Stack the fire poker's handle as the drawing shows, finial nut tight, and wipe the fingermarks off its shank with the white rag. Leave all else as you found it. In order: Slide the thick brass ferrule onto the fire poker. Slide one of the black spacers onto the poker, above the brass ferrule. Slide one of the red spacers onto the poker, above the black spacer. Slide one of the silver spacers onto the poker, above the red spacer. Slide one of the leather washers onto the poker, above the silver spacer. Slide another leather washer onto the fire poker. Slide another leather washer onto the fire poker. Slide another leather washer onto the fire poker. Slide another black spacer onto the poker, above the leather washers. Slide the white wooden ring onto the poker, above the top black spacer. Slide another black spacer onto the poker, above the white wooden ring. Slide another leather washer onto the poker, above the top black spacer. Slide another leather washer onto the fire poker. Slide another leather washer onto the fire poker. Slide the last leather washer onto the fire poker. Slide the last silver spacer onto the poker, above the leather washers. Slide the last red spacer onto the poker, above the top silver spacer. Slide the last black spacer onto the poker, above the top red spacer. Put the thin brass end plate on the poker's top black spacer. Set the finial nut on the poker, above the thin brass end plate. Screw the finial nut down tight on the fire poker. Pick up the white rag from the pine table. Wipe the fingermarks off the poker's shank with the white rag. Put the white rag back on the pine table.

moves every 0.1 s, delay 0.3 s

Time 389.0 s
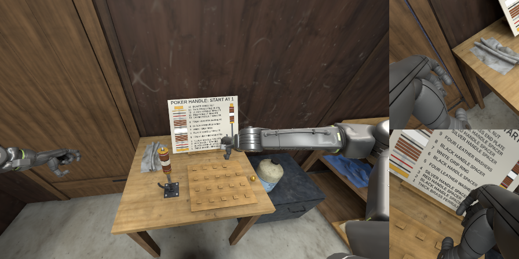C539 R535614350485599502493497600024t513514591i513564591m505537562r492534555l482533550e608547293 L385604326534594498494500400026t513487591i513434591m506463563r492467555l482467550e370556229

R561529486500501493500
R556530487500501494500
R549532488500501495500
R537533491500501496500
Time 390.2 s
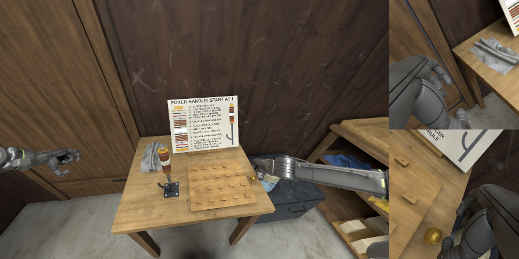C539 R575640342499600501495499600024t513514591i513564591m505537562r492534555l482533550e622559271 L385604326534594498494500400026t513487591i513434591m506463563r492467555l482467550e370556230

hold
Rt501499503i500503505m500500504
Rt501493510i501511511m499504519
Rt501484513i503519512m499524537
Rt499479509i506517507m499544536
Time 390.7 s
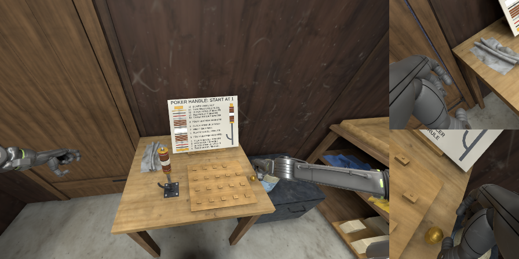C539 R575641342500600501495499600024t513514591i513564592m505537562r492534555l482533550e622559271 L385604326534594498494500400026t513487591i513434591m506463563r492467555l482467550e370556230

Rt499484503i505512502m501546522
Ri504505500m502531506
Rt499496499i502502500m501514500
Ri501501500
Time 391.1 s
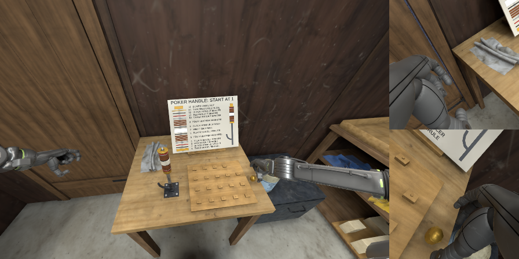C539 R575641342500600501495499600068t514495605i517585605m504568604r492534555l482533550e622559271 L385604326534594498494500400026t513487591i513434591m506463563r492467555l482467550e370556230

hold
Rt500503501i500498501m500498500
R500501499t500509501i500492501m500492500
R500503498499500500500t500511501i500488501m500488500
R499506498t500512500i500488500m500488500
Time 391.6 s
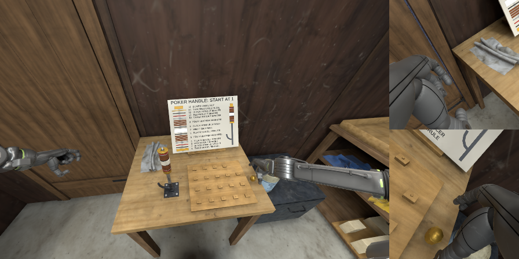C539 R575641342500600501495499600081t513489603i520589604m505589605r492534555l482533550e622559271 L385604326534594498494500400026t513487591i513434591m506463563r492467555l482467550e370556230

R499507498t500511500i500489500m500488500
R499506498499500499500t500512500i500489500m500488500
R500505498t500504500i500499500m500498500
Rt500508500i500498500m500498500l500500499
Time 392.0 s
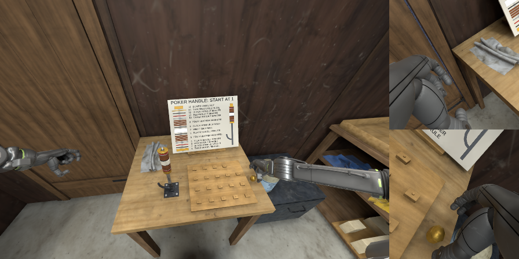C539 R575642342500600500495500600060t513503605i520575605m505576605r492534555l482533550e622559272 L385604326534594498494500400026t513487591i513434591m506463563r492467555l482467550e370556230

R500502499t500501500i500498500m500497500l501500500
R500502499t500504500i500495500m500495500l500500501
R500502499i500495500m500495500l500500501
R500502499t500504500i500499500m500498500l500500499
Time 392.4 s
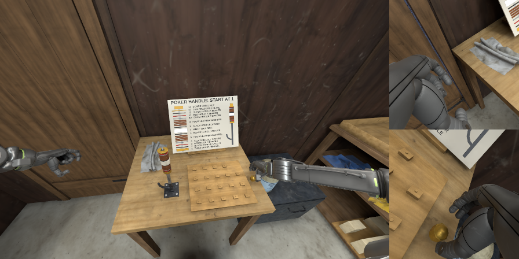C539 R575644341500600500495500600045t513512605i520570606m505569605r492534555l482533550e621559273 L385604326534594498494500400026t513487591i513434591m506463563r492467555l482467550e370556230

R500502499t500509499i500497499m500496499r500500499l500500498
Rt500501500i500499500m500499500r500500501l501500500
R501502499t500498500i500499500r500500501l500500501
R501502499m500501500
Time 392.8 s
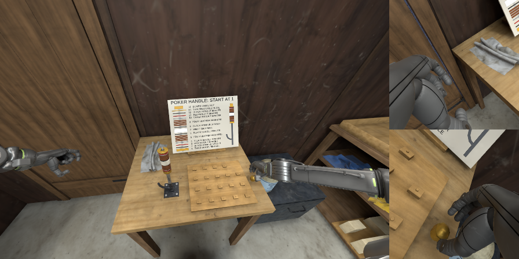C539 R574645341500600500495500600037t513516605i520565606m505564605r492534555l482533550e621559273 L385604326534594498494500400026t513487591i513434591m506463563r492467555l482467550e370556230

R500504499
R500507500
R500510500
R500511499
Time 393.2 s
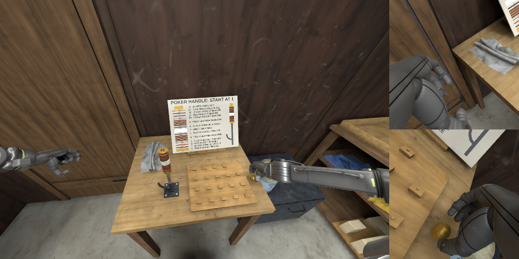C539 R575645341500600500495500600035t513516605i520564605m505563605r492534556l482533550e621559274 L385604326534594498494500400026t513487591i513434591m506463563r492467555l482467550e370556230

R500511499
R500509499
hold
R501503499
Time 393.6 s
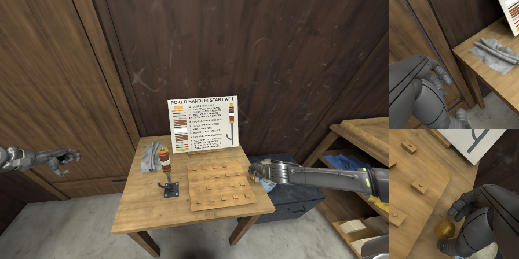C539 R574649341500600500495500600036t513515605i520564605m505563605r492534556l482533550e620560275 L385604326534594498494500400026t513487591i513434591m506463563r492467555l482467550e370556230

hold
hold
hold
Rt500503500i500497500m500498500
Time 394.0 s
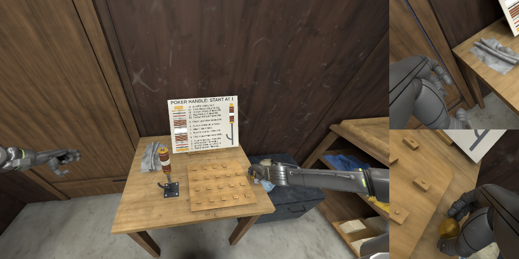C539 R574651341500600500495500600036t513515605i520564605m505563605r492534556l482533550e619560277 L385604326534594498494500400026t513487591i513434591m506463563r492467555l482467550e370556230

Rt500505500i500495500m500495500
Rt500505500i500495500
Rt500505500i500495500m500495500
Rt500504500i500495500m500495500
Rt500504500i500495500m500495500
Rt500501500i500499500m501500500
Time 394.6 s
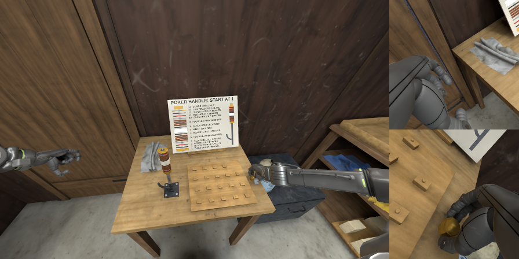C539 R575651341500600500495500600028t513519605i520559605m505559605r492534556l482533550e619560277 L385604326534594498494500400026t513487591i513434591m506463563r492467555l482467550e370556230

Rt500506498i499498499m500499499r500500499l500500499
Rt501511497i499495498m500496498r500500497l501500498
Rt501514496i499493498m499494498
R500499500l501500498
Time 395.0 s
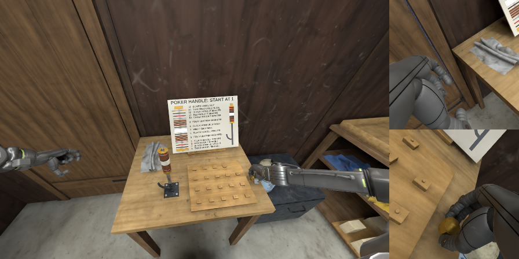C539 R575651341500600500495500600023t513521605i520556606m505556605r492534556l482533550e619560277 L385604326534594498494500400026t513487591i513434591m506463563r492467555l482467550e370556230

R500497499i499493498m500494498r500500498l500500498
R499493499r500500498
R496486499500498500500r500500498l500500498
R490480499500495500500
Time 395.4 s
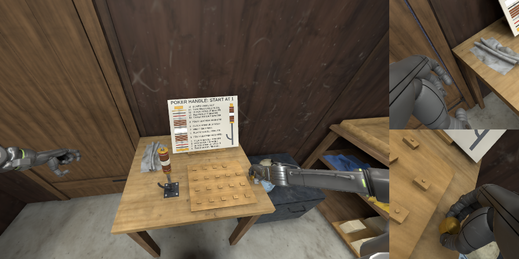C539 R575651341500600500495500600020t513523604i520556605m505556605r492534553l483533548e619560277 L385604326534594498494500400026t513487591i513434591m506463563r492467555l482467550e370556230

R479472499500490500500r500500498l501501498
R468467498500484500500
R456462498500478500500r500500498l500501498
R448460498500473501500
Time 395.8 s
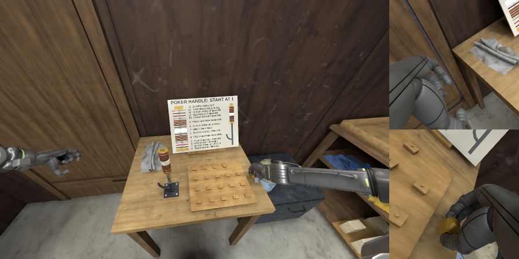C539 R573647341501600500493500600020t512523604i520556605m505556605r492534551l482533546e620560275 L385604326534594498494500400026t513487591i513434591m506463563r492467555l482467550e370556230

R443460498500471501500
R440459498500469501500t502513497r499501499l500501499
R439459497500469500500
R439459497500469500500
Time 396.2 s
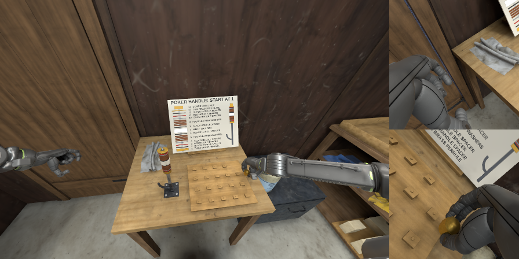C539 R561636341501600500473501596020t512523604i520556605m505556605r492534549l482534544e620558276 L385604326534594498494500400026t513487591i513434591m506463563r492467555l482467550e370556230

R439459497500469500500
R440459497500469501500r500501499
R440459498500469501500
R439459498500469501500
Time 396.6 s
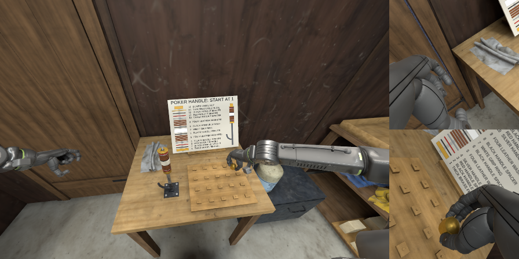C539 R542624341501600500442501582020t513523604i520556605m505556605r491535548l482535543e615554284 L385604326534594498494500400026t513487591i513434591m506463563r492467555l482467550e370556230

R439458498500469501500
R439458497500469501500e458477534
R439458497500469501500
R440459497500469501500
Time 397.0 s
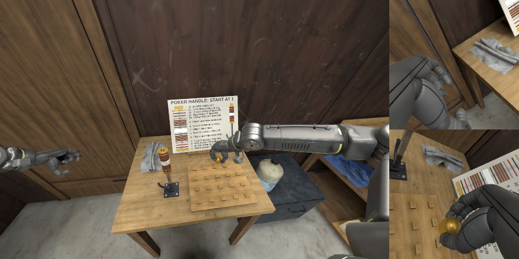C539 R523611340501600500418501557020t513523604i520556605m505556605r491535547l482535543e607547295 L385604326534594498494500400026t513487591i513434591m506463563r492467555l482467550e370556229

R440459497500469501500
R440459497500469501500
R440459497500469501500e440493526
R441460496500469501500
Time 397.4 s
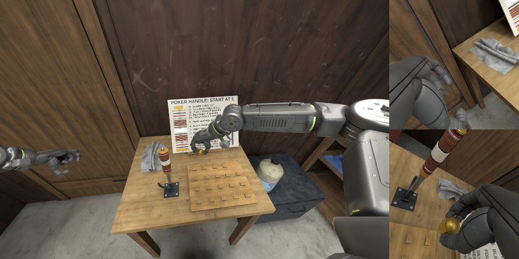C539 R504598340501600500404501526020t513523604i520556605m505556605r491535547l482535543e593541306 L385604326534594498494500400026t513487591i513434591m506463563r492467555l482467550e370556229

R444461494500471501500
R449464492501473501500
R461472488501478501500
R474480486500483501500
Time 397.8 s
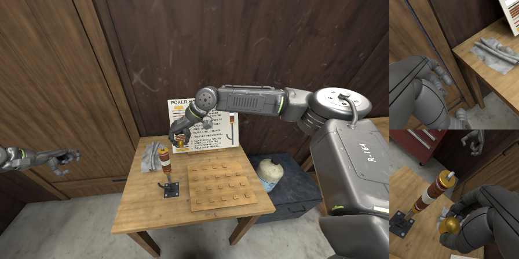C539 R484585340501600500400501492020t513523604i520556605m505556605r491535547l482535543e575538315 L386604326534594498494500400026t513487591i513434591m506463563r492467555l482467550e370556229

R488488486
R497494488500495500500
R501498491
R502499495
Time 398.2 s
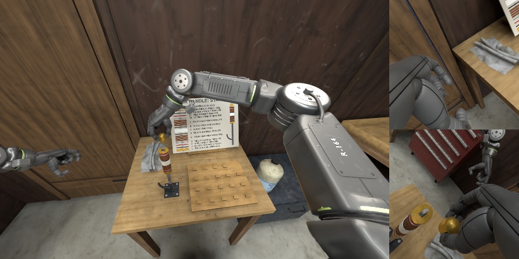C539 R470576337501600501406501466020t513523604i520556605m505556605r491535547l482535543e559537318 L386604326534594498494500400026t513487591i513434591m506463563r492467555l482467550e371556229

hold
hold
hold
hold
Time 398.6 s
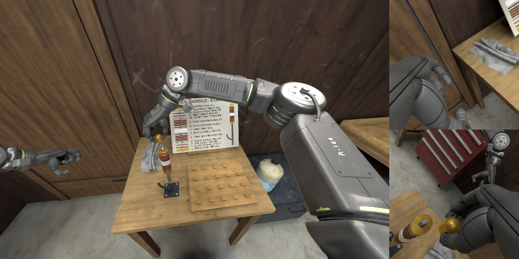C539 R469574334501600501407501462020t513523604i520556605m505556605r491535547l482535543e558537318 L386604326534594498494500400026t513487591i513434591m506463563r492467555l482467550e370556229

hold
R503499499
hold
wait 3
R502499497
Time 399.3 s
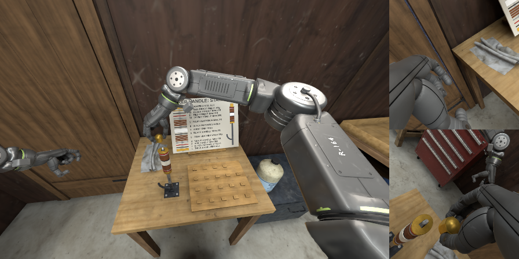C539 R469574334501600501407501462020t513523604i520556605m505556605r491535547l482535543e558537318 L386604326534594498494500400026t513487591i513434591m506463563r492467555l482467550e371556229

R503500495500500501500e503497499
R505500492500499501500
R507501489
R508501487500499501500
R508502486500499501500
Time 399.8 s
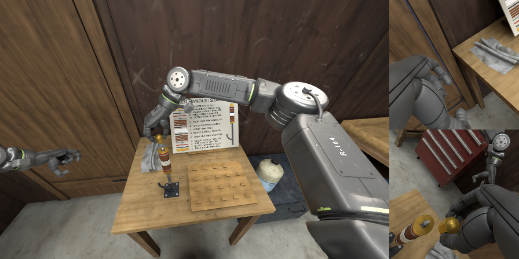C539 R470574333501600501407501462020t513523604i520556605m505556605r491535547l482535543e559537318 L386604326534594498494500400026t513487591i513434591m506463563r492467555l482467550e371556229

R507502487
R506503490
R504504494500499500500
R503505496
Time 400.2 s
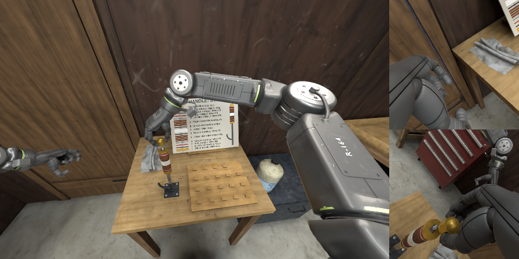C539 R471575330500600501408500461020t513523604i520556605m505556605r491535547l482535543e562537318 L386604326534594498494500400026t513487591i513434591m506463563r492467555l482467550e371556229

R502506498
R502506499
R501506499
R501505499
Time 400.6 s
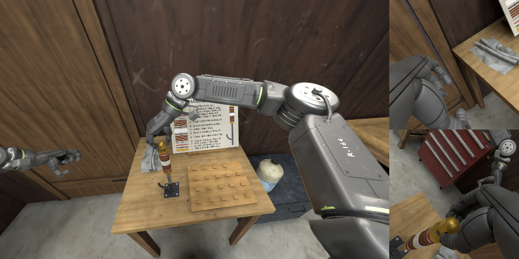C539 R472577328500600501408500460020t513523604i520556605m505556605r491535547l482535543e564537317 L386604326534594498494500400026t513487591i513434591m506463563r492467555l482467550e370556229

R501504499
R501503499
hold
hold
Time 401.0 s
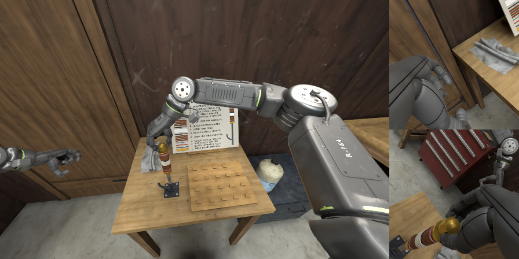C539 R472579328500600501408500460020t513523604i520556605m505556605r491535547l482535543e564538318 L386604326534594498494500400026t513487591i513434591m506463563r492467555l482467550e370556229

R502500499500520500500t501515495i499492498m499493497r500501500e510487495
R502500499500541500500t501517495m499492497
R502500499500558501500t502517495i499491498
R502499498500564502500e506442476
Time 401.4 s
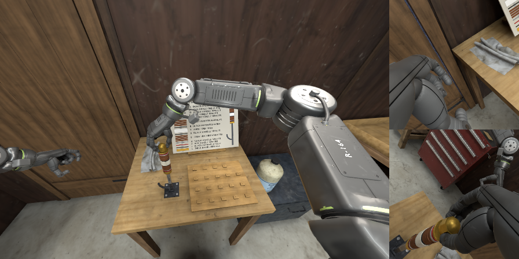C539 R472579328500600501408500461020t513523604i520556605m505555605r491535547l482535543e564539318 L386604326534594498494500400026t513487591i513434591m506463563r492467555l482467550e370556229

R501499498500565502500
R501499498500566502500
R501499498500567502500
R501498499501567502500e456457477
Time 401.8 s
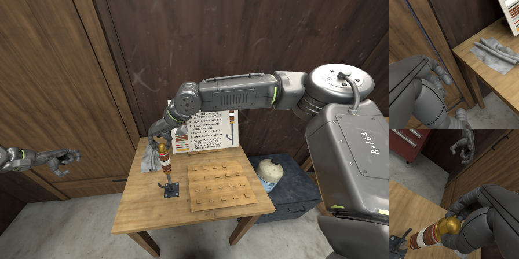C539 R472579328501600501402501520019t511524604i521555605m504555605r492536547l482535543e568527313 L386604326534594498494500400026t513487591i513434591m506463563r492467555l482467550e370556229

R501498500502567502500
R501498501502568501500
R501498500502568500500t505517494
R501498499501567500500e437487480
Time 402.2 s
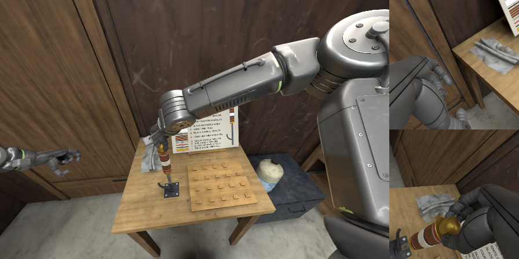C539 R472579327500600499440501580019t511524604i521555605m504555605r492536547l482535543e560510306 L386604326534594498494500400026t513487591i513434591m506463563r492467555l482467550e371556230

R501498498501561500500
R501498498501553500500
R501498498501536499500
R501498498501520499500
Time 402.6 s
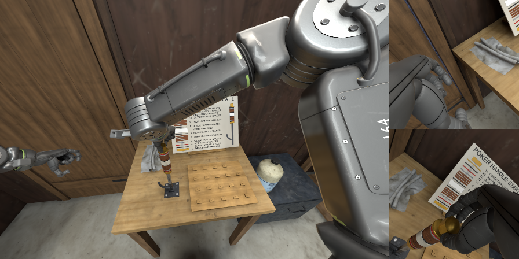C539 R472579328499600500510500600019t513523604i521555605m504555605r492536547l482535543e542503300 L386604326534594498494500400026t513487591i513434591m506463563r492467555l482467550e371556230

hold
Rt502516495i498490497
hold
hold
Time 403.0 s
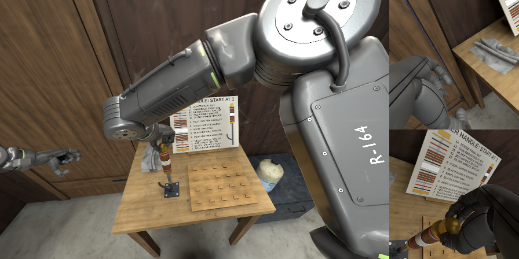C539 R473579328500600501547499588019t513524604i521556606m504555605r492536547l482535543e531503297 L386604326534594498494500400026t513487591i513434591m506463563r492467555l482467550e371556229

R501498499500499500500t501508498i499495499m500496499
Rt501500500i501500500m500499500
R502498499500498500500t500499500i500501500m500501500
R502499499500497500500t500499500i500502500m500502500
Rt500499500i499502500m500502500
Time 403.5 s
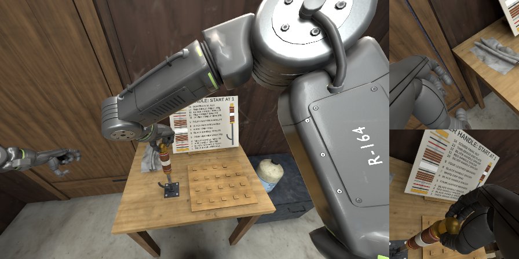C539 R472579328500600501547499588020t513523604i521556606m504555605r492536547l482535543e530503297 L386604326534594498494500400026t513487591i513434591m506463563r492467555l482467550e371556229

R501500499500494500500t500498500i500503500m500503500
R501500500500478500500t500495500i500505500m500505500r500498502l500500502e513493497
R501499500500459500500i500504500m501504500r500498503l500499503
R502499499500444500500m501503500r500499505l500498505
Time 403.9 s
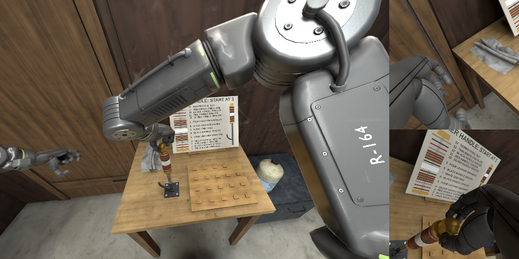C539 R473579328500600501545499589024t513521604i521558606m504557605r492536547l482535543e530503297 L386604326534594498494500400026t513487591i513434591m506463563r492467555l482467550e371556230

R503499498500436500500i499501499r500499504e561517526
R503499498500434500500l500500502
R502499499500433500500i499500500r500500502l500500501
R502500499501433500500r500500502l500500501
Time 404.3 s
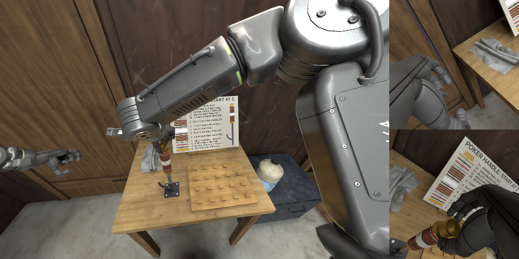C539 R472579328500600501503499600033t513517604i521563606m505562605r492534551l482533547e538501297 L386604326534594498494500400026t513487591i513434591m506463563r492467555l482467550e371556230

R501500499501433501500
R501499500501433501500r500500502l501500501
R502499501500433501500r500500501
R502499502500433501500
